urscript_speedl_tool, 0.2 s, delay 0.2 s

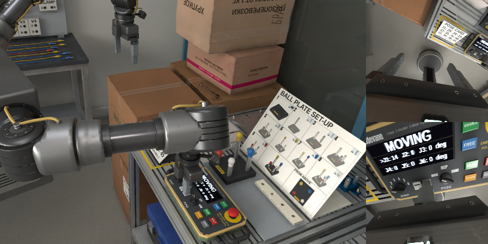R 62 811 865, 0 100 1, 43 0 -90, 0. L -181 485 1218, 0 100 0, 61 0 -79, 110. Base. Camera 862, 3 53 85, 100 -6 0

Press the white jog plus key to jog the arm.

speedl(in_tool([0.000, 0.000, 0.000, 0.00, 0.00, 0.00]), a=5) # right
rq_move(255) # right
speedl(in_tool([0.000, 0.000, 0.000, 0.00, 0.00, 0.00]), a=5) # left
rq_move(0) # left
set_base([0.000, 0.000, 0.00])
